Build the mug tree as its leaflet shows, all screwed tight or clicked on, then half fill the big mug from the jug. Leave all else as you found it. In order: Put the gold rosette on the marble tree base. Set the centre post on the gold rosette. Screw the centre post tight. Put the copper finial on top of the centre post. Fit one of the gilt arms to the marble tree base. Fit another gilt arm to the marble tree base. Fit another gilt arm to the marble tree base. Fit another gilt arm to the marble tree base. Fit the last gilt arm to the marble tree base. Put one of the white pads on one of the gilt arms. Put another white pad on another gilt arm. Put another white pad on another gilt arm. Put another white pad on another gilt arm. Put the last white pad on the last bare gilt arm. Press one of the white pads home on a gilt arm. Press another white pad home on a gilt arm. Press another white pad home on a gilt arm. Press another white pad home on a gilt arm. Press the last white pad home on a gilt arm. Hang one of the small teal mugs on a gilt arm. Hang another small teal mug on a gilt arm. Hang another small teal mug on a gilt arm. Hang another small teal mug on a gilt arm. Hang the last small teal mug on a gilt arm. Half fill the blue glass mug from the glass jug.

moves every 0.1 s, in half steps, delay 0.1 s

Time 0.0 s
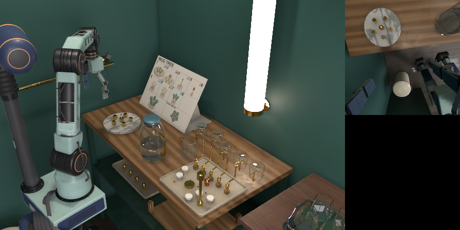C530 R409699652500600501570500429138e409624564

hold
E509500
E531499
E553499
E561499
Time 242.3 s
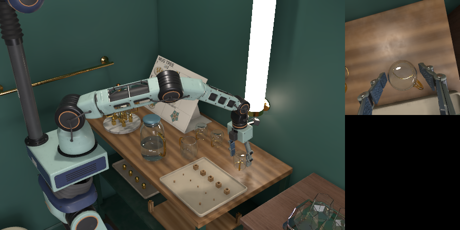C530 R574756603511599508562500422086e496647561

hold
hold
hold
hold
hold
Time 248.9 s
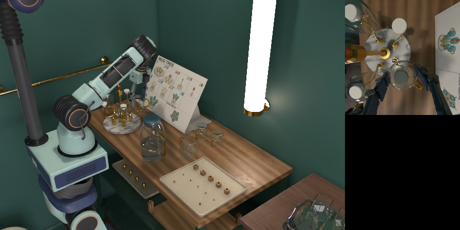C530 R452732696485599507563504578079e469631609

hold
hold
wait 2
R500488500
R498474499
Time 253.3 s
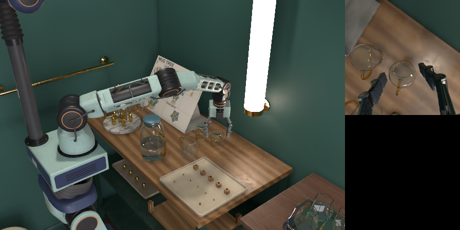C530 R552754647500599514600500497086e494653579

hold
R500502500
R500500500500502500474
hold
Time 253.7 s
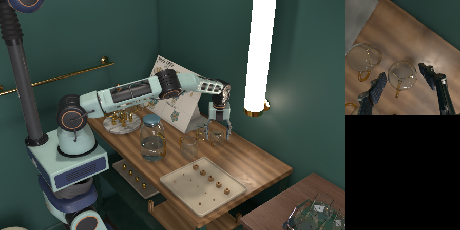C530 R552756647501599514600500497086e494654579

R500500500500500500500
hold
hold
hold
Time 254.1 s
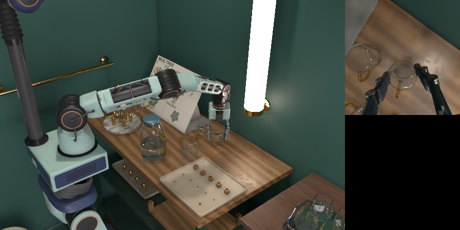C530 R552756647501599514600500496067e494654579

hold
R500500500500500500490
hold
hold
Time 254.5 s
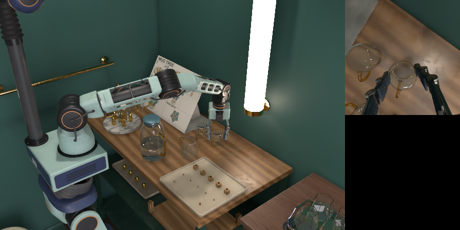C530 R552756647501599514600500496066e494654579

hold
hold
R500488500
R500472500
R497444500
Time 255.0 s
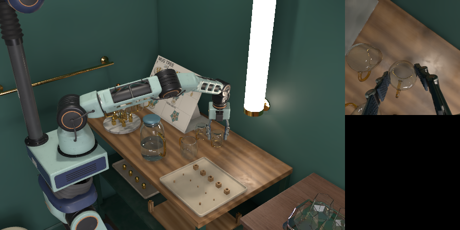C530 R552754647501599514600500496066e494652579

R493420502
R482404504500502500500
R470400507
R454402511499504502500
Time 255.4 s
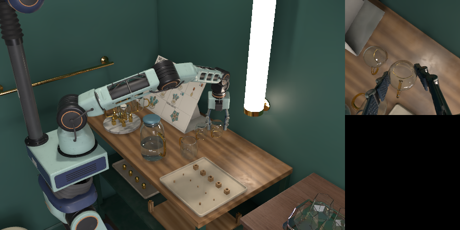C530 R549737647502599514600499495066e490638576

R439408515499504502500
R420416520500506500500e463420483
R403422523502508501500
R392432524499508502500
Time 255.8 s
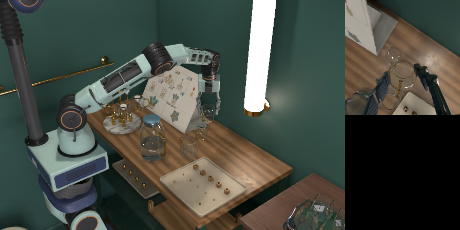C530 R537719650502599514600499492066e485624574

R384444528499508502500
R380456530499510502500
R378462529502510501500
R378466529502510501500
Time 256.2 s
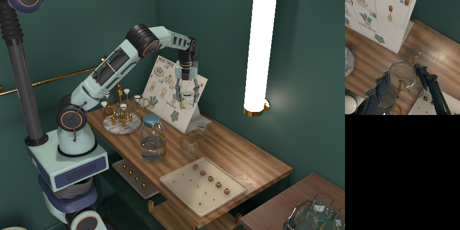C530 R509706657504599514599498484066e468604573

R376468530500510500500
R377474531499510502500e445462514
R376478530499508502500e449470515
R377484531502510501500e447472518
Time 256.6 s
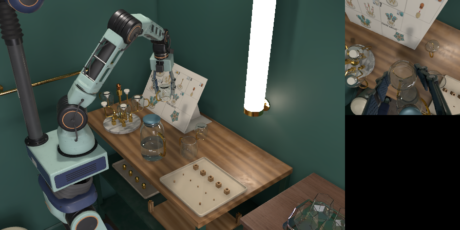C530 R482699663505599514597498476066e455595576

R375486531502510501500e446476522
R375490531500510500500e449482525
R375494531500510500500
R373500530502510501500
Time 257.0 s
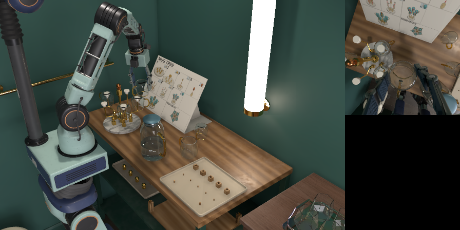C530 R458697669506599515595498470066e446591580

R375504531502510501500
R375510531502510501500
R380518530500508500500
R395528527502508501500
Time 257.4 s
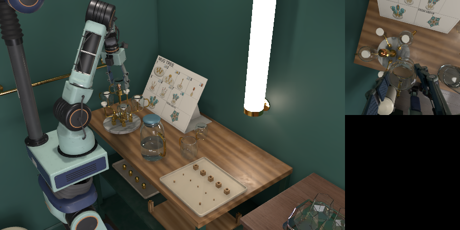C530 R430698676508599515593498462066e436590588

R417536521502506501500
R449540512502504501500
R476538505e501514526
R494528501e508510516
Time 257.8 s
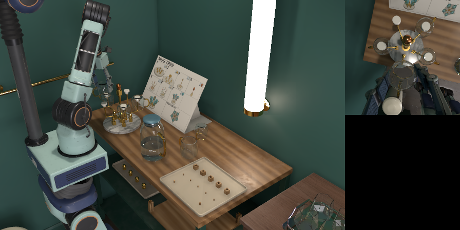C530 R411706680509599515591498458066e431594599

R500518500e504506508
Re500504503
hold
R500498500
